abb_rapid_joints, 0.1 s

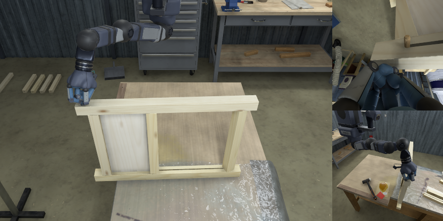R joints 26 104 10 -37 -86 -24, 637 -249 438, 44 -16 -88, 75 61 26, 0, tips 0 5 71, -12 3 65, 11 -20 104, 17 -2 89. Torso joints 681. Base. Camera 1403 131 1100, -76 -6 -64, -8 100 -1
MoveAbsJ [26.1,104.3,9.7,-37.5,-85.6,-24.4], vmax, fine, tool0;
g_MoveTo 0.0;
Set_thumb [0.0,4.6,70.6];
Set_index [-12.2,3.3,65.1];
Set_middle [10.9,-20.0,103.8];
Set_ring [16.5,-1.8,89.3];
Set_torso [681.1];
Set_base [0.0,0.0,0.0];

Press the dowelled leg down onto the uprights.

MoveAbsJ [26.2,104.3,10.0,-38.6,-85.6,-23.3], vmax, fine, tool0;
Set_thumb [0.0,-5.4,131.6];
Set_index [5.8,6.3,29.1];
Set_middle [7.0,0.2,23.9];
Set_ring [-9.5,4.2,18.3];
Set_torso [679.4];
